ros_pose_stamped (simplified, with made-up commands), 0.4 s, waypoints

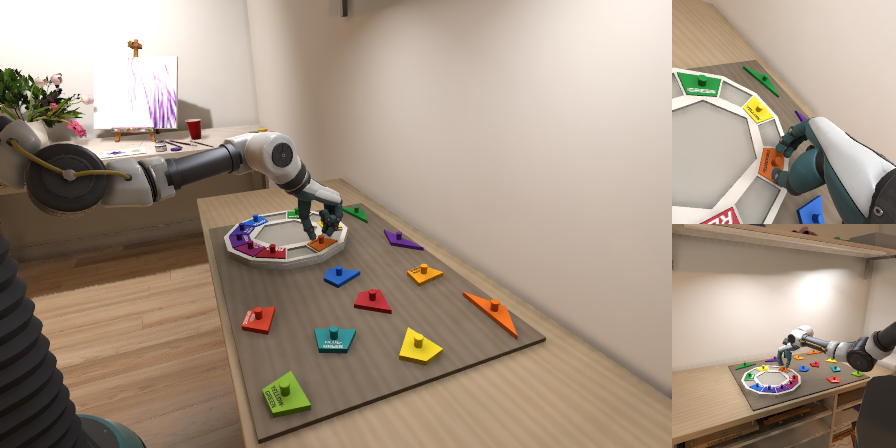R 584 -485 59, 2 1 -100, 95 -32 2, 23, tips 14 28 124, 24 66 126, 7 66 125, -10 40 65, -22 39 59. Base. Camera -28 -959 407, 75 53 -39, 56 -83 -3
pose: {position: {x: 0.5837, y: -0.4848, z: 0.0594}, orientation: {x: 0.811, y: 0.585, z: 0.011, w: 0.002}}
gripper: {position: 0.0228}
thumb: {thumb_x: 0.0145, thumb_y: 0.0282, thumb_z: 0.1244}
index: {index_x: 0.0242, index_y: 0.0660, index_z: 0.1256}
middle: {middle_x: 0.0065, middle_y: 0.0661, middle_z: 0.1253}
ring: {ring_x: -0.0103, ring_y: 0.0400, ring_z: 0.0653}
little: {little_x: -0.0219, little_y: 0.0391, little_z: 0.0590}
base: {forward: 0.0000, left: 0.0000, turn_left: 0.000}

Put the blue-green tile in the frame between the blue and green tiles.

pose: {position: {x: 0.4729, y: -0.5781, z: 0.0765}, orientation: {x: 0.800, y: 0.600, z: 0.008, w: 0.000}}
gripper: {position: 0.0230}
thumb: {thumb_x: 0.0146, thumb_y: 0.0277, thumb_z: 0.1244}
index: {index_x: 0.0233, index_y: 0.0650, index_z: 0.1256}
middle: {middle_x: 0.0065, middle_y: 0.0665, middle_z: 0.1254}
ring: {ring_x: -0.0104, ring_y: 0.0401, ring_z: 0.0659}
little: {little_x: -0.0213, little_y: 0.0392, little_z: 0.0595}
base: {forward: 0.0000, left: -0.0001, turn_left: 0.000}
